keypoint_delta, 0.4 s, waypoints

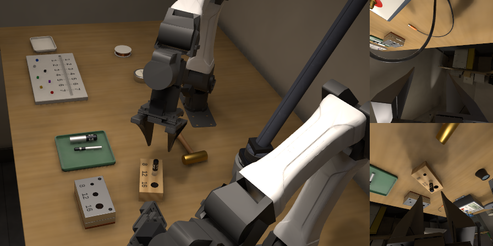R 26 667 828, -10 93 -36, 95 -1 -31, 44. L -20 644 469, -77 52 38, -42 3 -91, 75. Camera 770, 7 59 81, 99 -12 0

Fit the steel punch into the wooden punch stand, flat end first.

R505460516498498494498498494 L500500500
